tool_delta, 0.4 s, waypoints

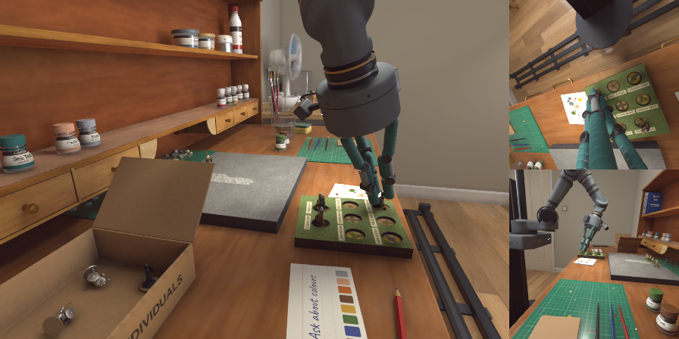R 198 194 448, 36 91 22, 8 20 -98, 13. Base. Camera 245, -1 32 95, 100 2 0

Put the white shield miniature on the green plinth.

R500500501499500500515 B500500500
